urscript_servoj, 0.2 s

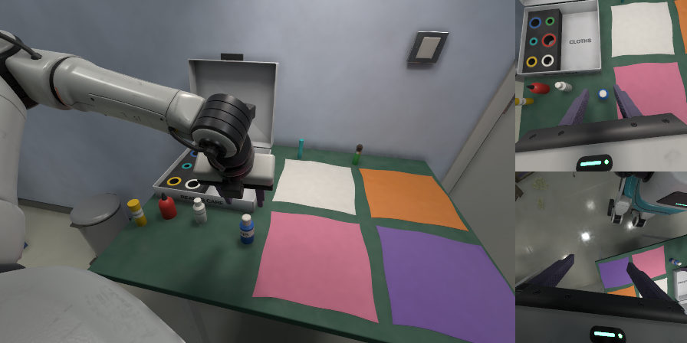R joints -10 146 44 79 146 -114 31, 345 -274 473, 0 0 -100, 0 100 0, 128. L joints 130 63 -125 135 -103 83 100, 418 308 145, 39 23 -89, 51 -86 0, 60. Torso joints 310. Base. Head 38 36. Camera 139 54 495, 64 50 -59, 61 -79 0
servoj([-0.1732, 2.5529, 0.7753, 1.3837, 2.5472, -1.9897, 0.5406]) # right
rq_move(0) # right
servoj([2.2761, 1.0909, -2.1882, 2.3547, -1.8040, 1.4493, 1.7522]) # left
rq_move(136) # left
set_torso([0.310])
set_base([0.000, 0.000, 0.0000])
set_head([0.6623, 0.6281])

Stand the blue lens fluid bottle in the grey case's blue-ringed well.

servoj([2.2549, 1.0903, -2.1968, 2.3584, -1.8302, 1.4384, 1.7653]) # left
rq_move(144) # left
set_base([0.000, 0.000, 0.0001])
set_head([0.6594, 0.6272])
